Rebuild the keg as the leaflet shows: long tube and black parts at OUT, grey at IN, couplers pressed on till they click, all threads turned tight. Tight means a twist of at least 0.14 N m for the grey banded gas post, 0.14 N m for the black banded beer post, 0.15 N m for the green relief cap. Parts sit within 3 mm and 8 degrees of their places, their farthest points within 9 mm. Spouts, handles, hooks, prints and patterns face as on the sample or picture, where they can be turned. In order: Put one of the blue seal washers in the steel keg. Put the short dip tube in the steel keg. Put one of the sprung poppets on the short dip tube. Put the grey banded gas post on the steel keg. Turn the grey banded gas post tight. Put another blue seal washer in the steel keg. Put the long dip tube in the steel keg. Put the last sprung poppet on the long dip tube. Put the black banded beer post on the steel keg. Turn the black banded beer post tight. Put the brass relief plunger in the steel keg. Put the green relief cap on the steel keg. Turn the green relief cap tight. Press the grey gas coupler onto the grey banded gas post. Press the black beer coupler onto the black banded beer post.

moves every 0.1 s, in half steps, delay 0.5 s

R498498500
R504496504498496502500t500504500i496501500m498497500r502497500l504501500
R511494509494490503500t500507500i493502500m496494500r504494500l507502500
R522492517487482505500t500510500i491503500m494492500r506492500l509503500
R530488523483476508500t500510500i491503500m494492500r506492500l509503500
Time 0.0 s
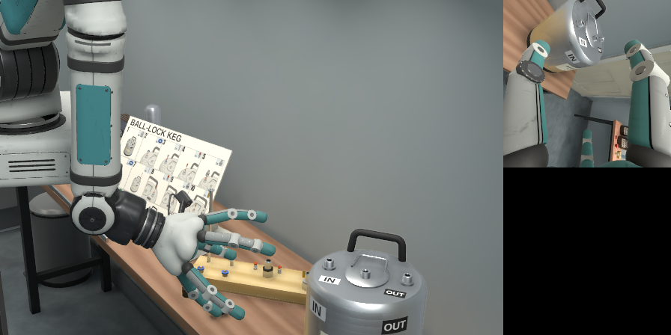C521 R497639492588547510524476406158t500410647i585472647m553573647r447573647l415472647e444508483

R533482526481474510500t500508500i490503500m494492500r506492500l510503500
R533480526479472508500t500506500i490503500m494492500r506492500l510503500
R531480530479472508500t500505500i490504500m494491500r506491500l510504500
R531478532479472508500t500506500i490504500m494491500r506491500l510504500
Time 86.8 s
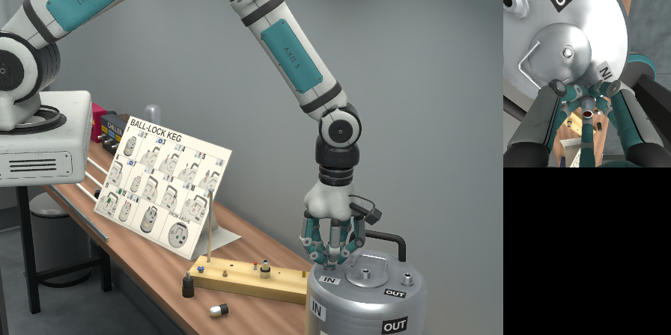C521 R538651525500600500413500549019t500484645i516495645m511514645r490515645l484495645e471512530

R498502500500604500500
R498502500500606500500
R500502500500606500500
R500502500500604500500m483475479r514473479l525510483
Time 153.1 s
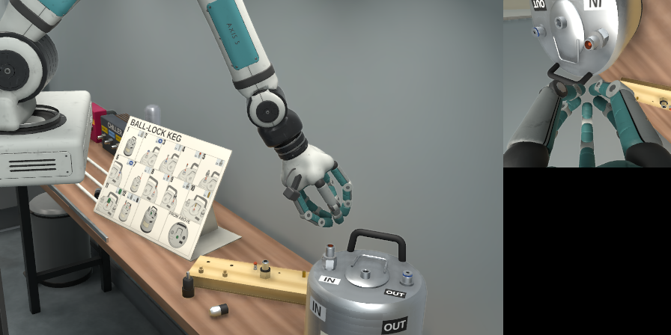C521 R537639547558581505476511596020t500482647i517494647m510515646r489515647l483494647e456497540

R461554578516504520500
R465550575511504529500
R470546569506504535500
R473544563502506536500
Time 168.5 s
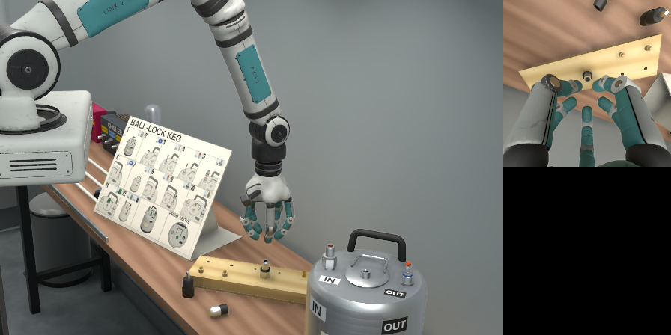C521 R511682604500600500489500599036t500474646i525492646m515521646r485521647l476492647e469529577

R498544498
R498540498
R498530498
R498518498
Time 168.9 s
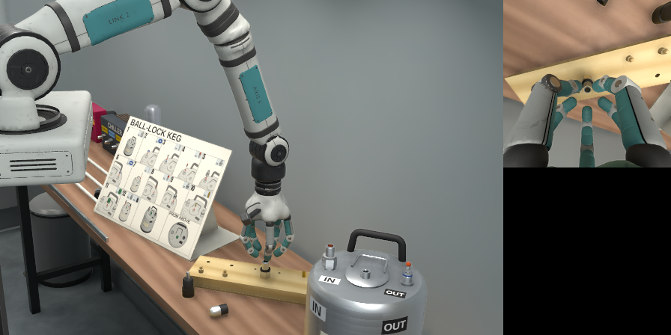C521 R511694604500600500489500599036t500474646i525492646m515521646r485521647l476492647e473540580

R498508498
R498500498
hold
hold
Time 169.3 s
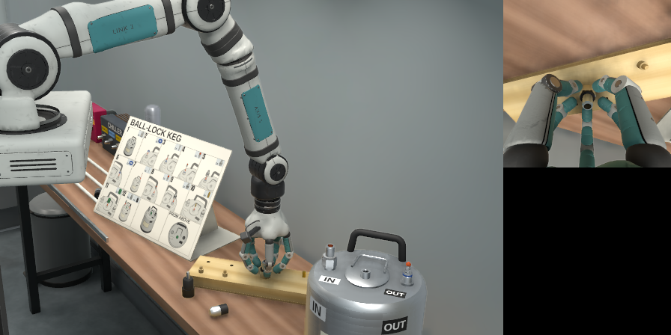C521 R511703604500600500489500599036t500474646i525492646m515521646r485521647l476492647e474548581

Rt500501500i499500500m499499500r501499500l502500500
Rt500504500i495501500m497496500r503496500l505501500
Rt500508500i492502500
Rt500504500i495501500m497496500r503496500l505502500
Rt500504500i495502500m497496500r503496500l505502500
Ri498501500m498498500r502498500l502501500
Rt500506497i491503495m495493495r506492495l509503495
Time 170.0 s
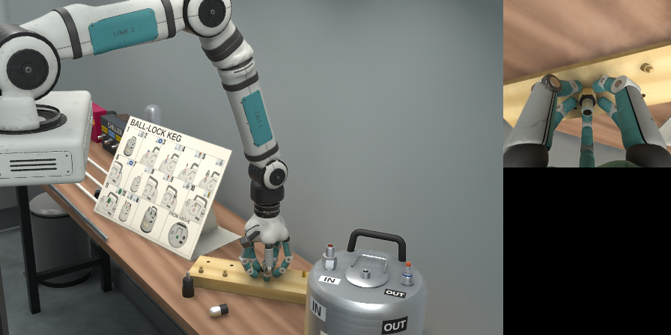C521 R511704604500600500489500599033t500475646i524492647m515520647r486520647l477492647e474549581

Rt500514492i480507487m488483487r512483487l520507487
Rt500520487i471509479m482476479r518476479l528509479
Rt500520487i472509479
hold
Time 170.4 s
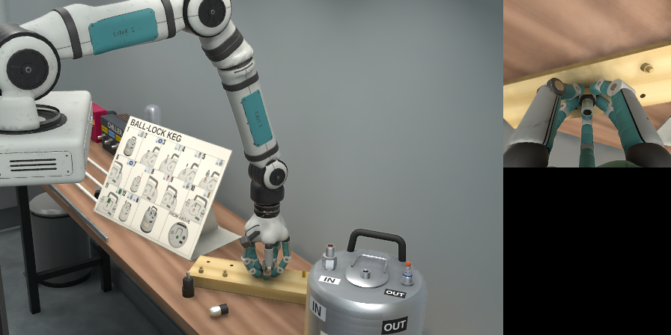C521 R511704604500600500489500599024t500481646i519494647m512516647r488516647l482494647e474549581

hold
R498480498
R500458496500498500500
R507438491500490500500
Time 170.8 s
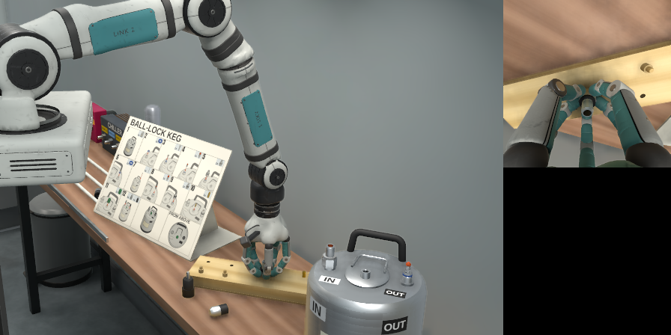C521 R511704604500600500489500599019t500483645i517495646m511514645r489514645l484495645e474549581

R514424479500482500500
R531420461500478500500
R544426447500476502500
R549428441500476502500
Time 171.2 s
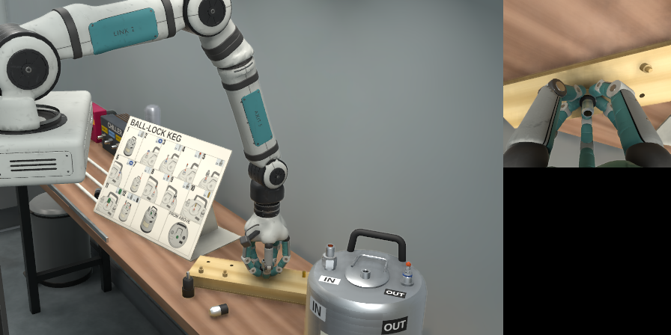C521 R511701604500600500489500599019t500483645i517495645m511514645r489514645l484495645e474545580

R549428441500476500500i471507479r518478480l526509481
R547430439500476500500
R549430439500476500500
R551430441500476500500
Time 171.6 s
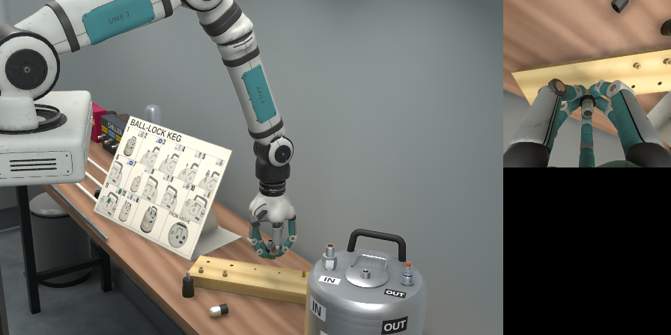C521 R516686598500600500475500597019t500483645i517495645m511514645r489514645l484495645e473532573

R549430441498476500500
R549430439498476500500
R549428439500476500500
R547432437500476500500m482478480r519479481
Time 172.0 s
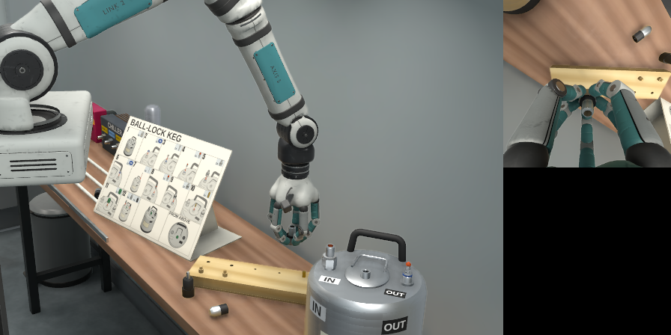C521 R528670585500600501457499590019t500483645i517495645m511514645r489514645l484495645e473523562

R550436433500476500500
R548442427500476500500
R547448423500476500500
R545454419500476500500
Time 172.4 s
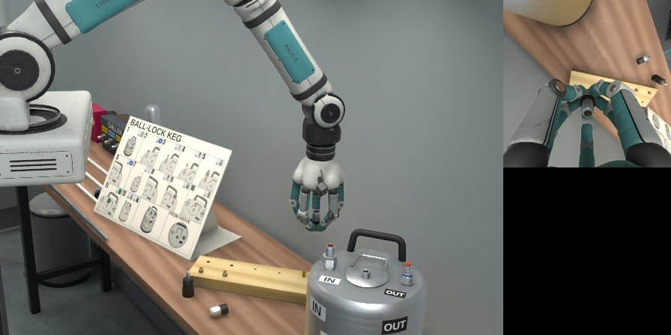C521 R540653570500600500439500579019t500483645i517495645m511514645r489514645l484495645e472516552

R544460414498476500500
R542466410498476498500
R540472410500476498500
R538478408500476500500
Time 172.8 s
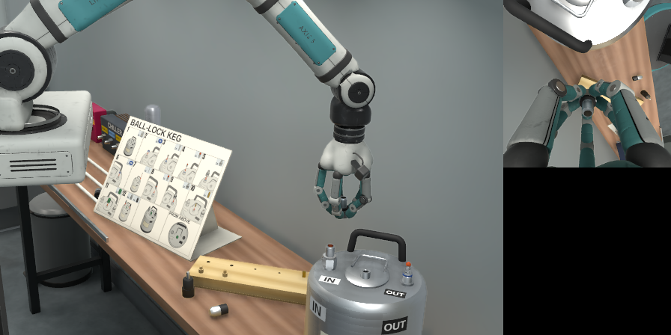C521 R550641557500600501427499568019t500483645i517495645m511514645r490514645l484495645e472514544

R537484407500476500500
R531486417500480500500
R526488430500484500500
R517490452498488498500
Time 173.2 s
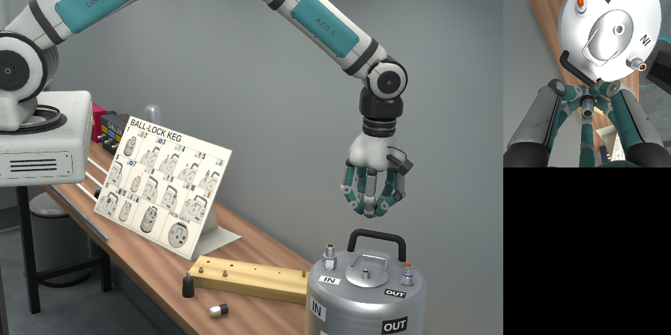C521 R562632535500600500414500551019t500483645i517495645m511514645r490514645l484495645e474516534

R509494471498492498500
R503496488
R498498496
hold
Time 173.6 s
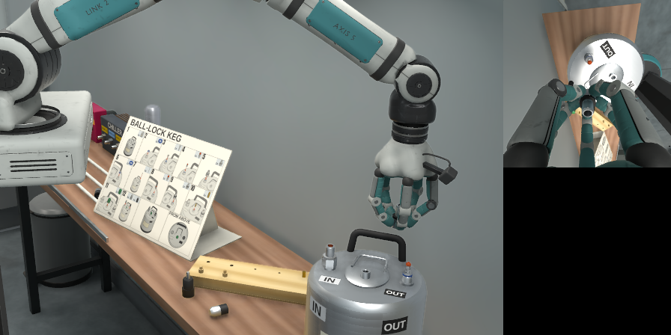C521 R569630518499600501408499538019t500483645i517495645m511514645r490514645l484495645e478523526

hold
hold
hold
R496498502
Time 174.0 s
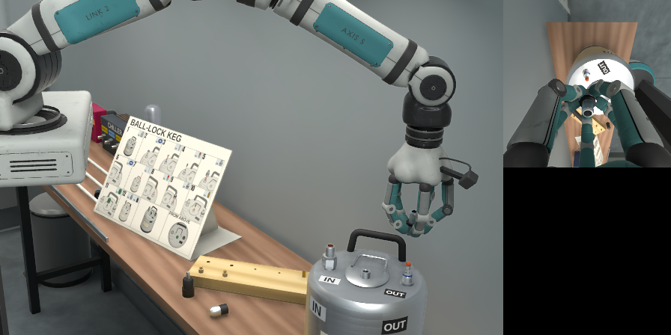C521 R571629513500600500406500533019t500483645i517495645m511514645r490514645l484495645e478524524

hold
hold
Rm481478480r519479481l526508482
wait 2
R498516500
R498538502
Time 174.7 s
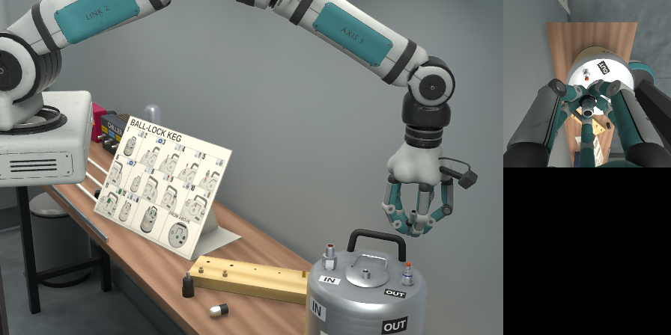C521 R571629513500600500406500534019t500483645i517495645m511514645r490514645l484495645e478524525

R498552502
R500556500
R498550500
R498540500
R498532500
R496528500
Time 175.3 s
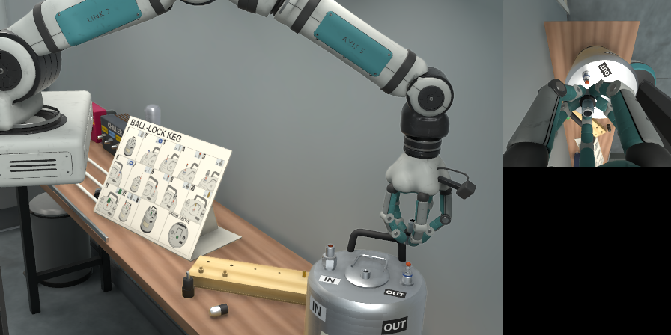C521 R571636513500600500406500534019t500483645i517495645m511514645r490514645l484495645e480527524

R498520500
R498516500
R498512500
R498508500
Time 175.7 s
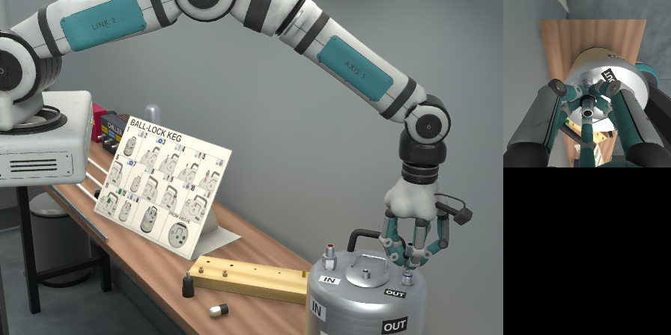C521 R571646513500600500406500534019t500483645i517495645m511514645r490514645l484495645e483533524

R496504500
hold
Rm480479480r520480481l525508482
hold
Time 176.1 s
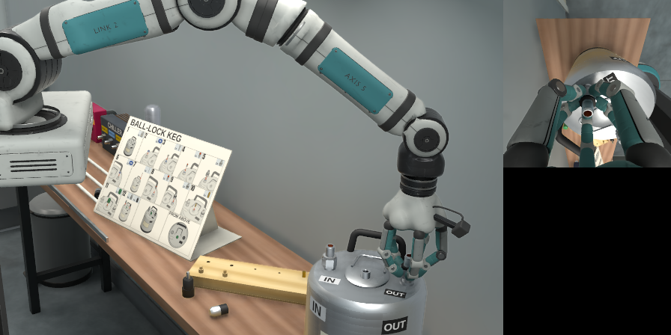C521 R571651513500600500406500534019t500483645i517495645m511514645r490514645l484495645e484536524

R496502500500506500500
R496502500500544500500
R498502500502584500500
R498502500502600500500
R496502502500604500500
R496502502500606500500
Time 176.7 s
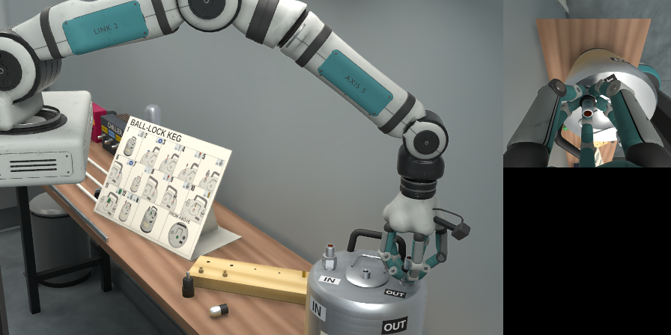C521 R571651513500600500406500535019t500483645i517495645m511514645r490514645l484495645e484536524

R498502502500606500500
R498502502500604500500
R498502502500604500500
R498502502502606500500
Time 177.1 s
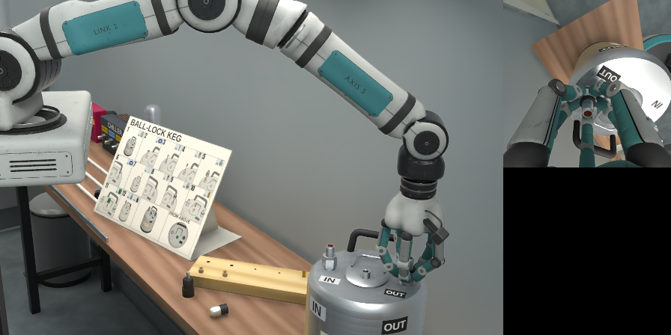C521 R571651513500600500443500582019t500483645i517495645m511514645r490515645l484495645e484536524

R498502502500606500500
R498502502500604500500
R498502502500604498500
R498502502500606498500
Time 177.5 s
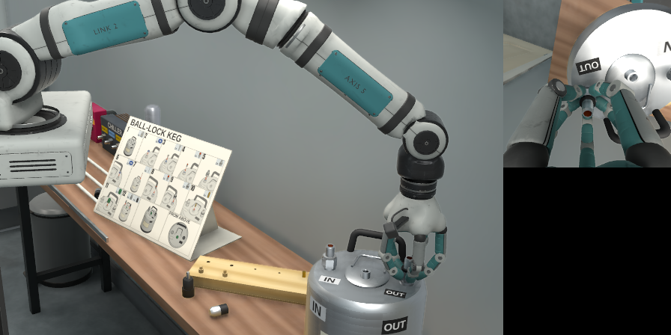C521 R571651513500600500519500598019t500483645i517495645m511514645r490514645l484495645e484536524

R500502502500604500500
R500502502500604500500
R500502502500606500500
R500502502500606498500
